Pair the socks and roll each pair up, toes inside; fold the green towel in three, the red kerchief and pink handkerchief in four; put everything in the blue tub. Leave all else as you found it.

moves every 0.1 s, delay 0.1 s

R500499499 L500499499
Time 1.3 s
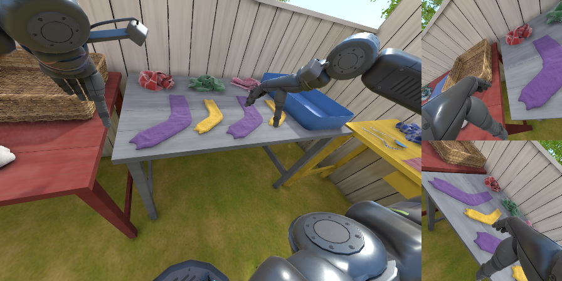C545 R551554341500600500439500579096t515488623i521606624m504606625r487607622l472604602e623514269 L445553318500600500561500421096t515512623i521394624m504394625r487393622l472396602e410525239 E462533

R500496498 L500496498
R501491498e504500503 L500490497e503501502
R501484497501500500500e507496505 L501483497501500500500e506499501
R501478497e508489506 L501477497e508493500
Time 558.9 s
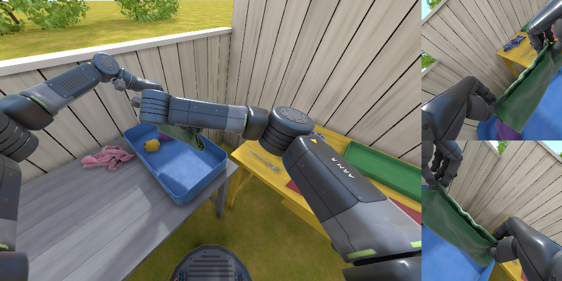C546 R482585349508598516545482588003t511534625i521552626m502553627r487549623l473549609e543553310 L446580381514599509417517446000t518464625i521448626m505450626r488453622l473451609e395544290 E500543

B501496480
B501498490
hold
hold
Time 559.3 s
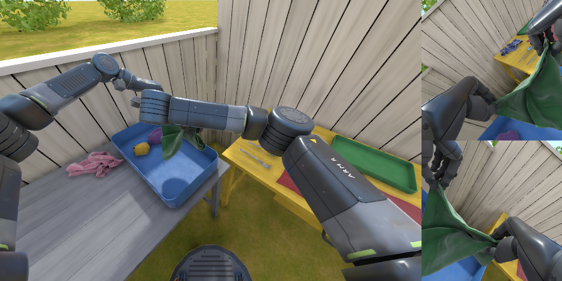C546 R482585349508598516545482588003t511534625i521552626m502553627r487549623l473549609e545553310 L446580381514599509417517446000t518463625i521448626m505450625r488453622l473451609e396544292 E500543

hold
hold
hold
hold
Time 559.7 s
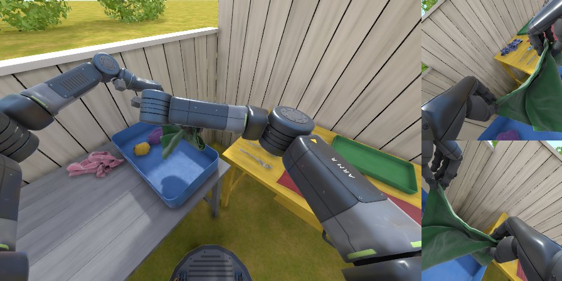C546 R483585349508598516545482588003t511534625i521552626m502553627r487549623l473549609e546553310 L446580381514599509417517446000t518463625i521448626m505450625r488453622l473451609e397544292 E500543

hold
hold
hold
hold
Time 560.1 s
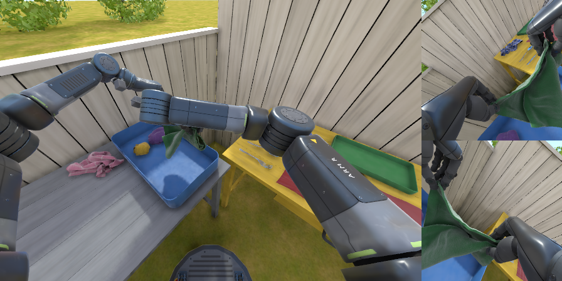C546 R483585349508598516545482588003t511534625i521552626m502553627r487549623l473549609e546553310 L446580381514599509417517446000t518463625i521448626m505450625r488453622l473451609e397544292 E500543

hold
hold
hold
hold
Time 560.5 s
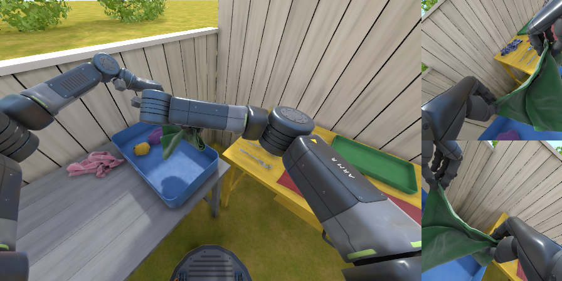C546 R483585349508598516545482588003t511534625i521552626m502553627r487549623l473549609e546553310 L446580381514599509417517446000t518463625i521448626m505450625r488453622l473451609e397544292 E500543

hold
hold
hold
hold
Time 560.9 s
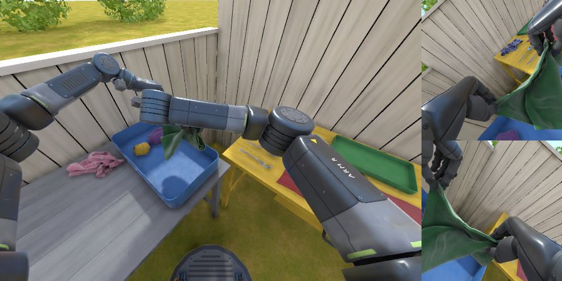C546 R483585349508598516545482588003t511534625i521552626m502553627r487549623l473549609e546553310 L446580381514599509417517446000t518463625i521448626m505450625r488453622l473451609e397544292 E500543

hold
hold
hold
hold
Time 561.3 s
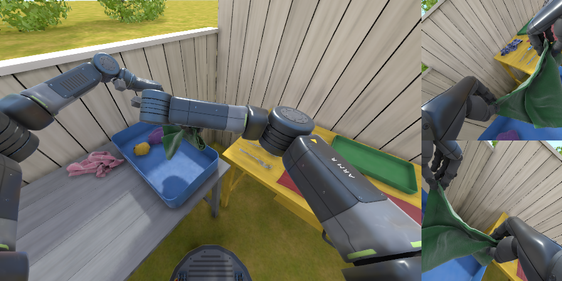C546 R483585349508598516545482588003t511534625i521552626m502553627r487549623l473549609e546553310 L446580381514599509417517446000t518463625i521448626m505450625r488453622l473451609e397544292 E500543

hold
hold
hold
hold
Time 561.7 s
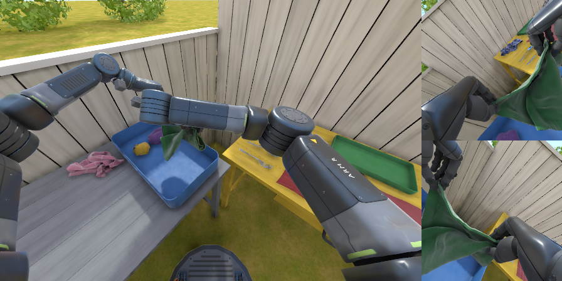C546 R483585349508598516545482588003t511534625i521552626m502553627r487549623l473549609e546553310 L446580381514599509417517446000t518463625i521448626m505450625r488453622l473451609e397544292 E500543

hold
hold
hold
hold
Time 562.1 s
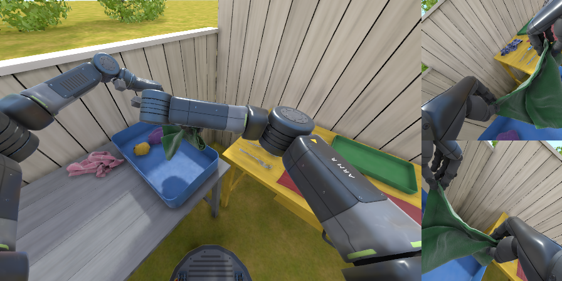C546 R483585349508598516545482588003t511534625i521552626m502553627r487549623l473549609e546553310 L446580381514599509417517446000t518463625i521448626m505450625r488453622l473451609e397544292 E500543

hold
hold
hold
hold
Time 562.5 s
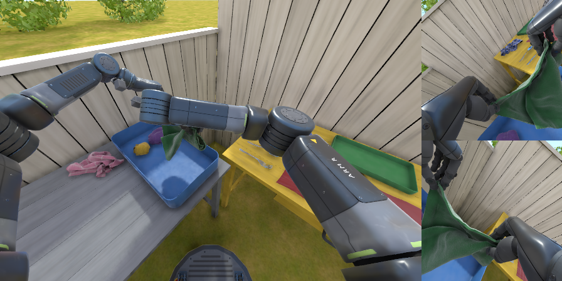C546 R483585349508598516545482588003t511534625i521552626m502553627r487549623l473549609e546553310 L446580381514599509417517446000t518463625i521448626m505450625r488453622l473451609e397544292 E500543

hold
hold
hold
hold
